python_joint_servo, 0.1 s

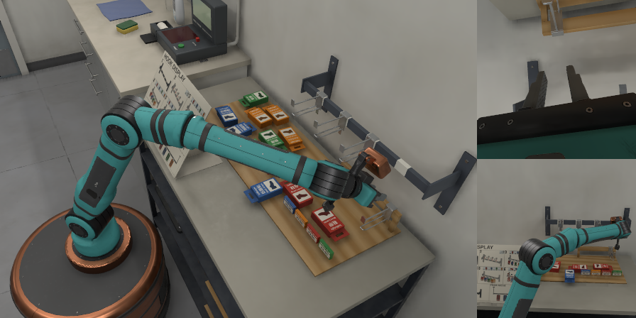R joints 64 22 74 50 49 -74, 598 -799 209, 78 -28 -56, 26 96 -12, 32. Base. Camera -208 -1056 1031, 51 51 -69, 72 -69 3
arm.servo_j([1.113, 0.387, 1.293, 0.872, 0.849, -1.297])
arm.gripper.move(0.032)
base.move(0.000, 0.000, 0.000)

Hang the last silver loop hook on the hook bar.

arm.servo_j([1.108, 0.426, 1.332, 0.858, 0.851, -1.289])
